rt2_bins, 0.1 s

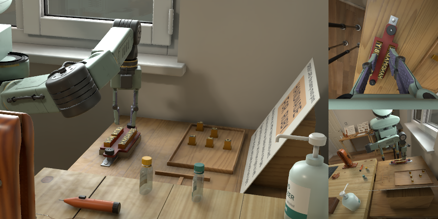R 542 80 76, 0 0 -100, 100 10 0, 32. Base. Camera 635 -1395 585, 1 95 -31, 100 0 4

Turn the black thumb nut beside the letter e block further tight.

0 130 134 128 128 129 165 188 128 128 128
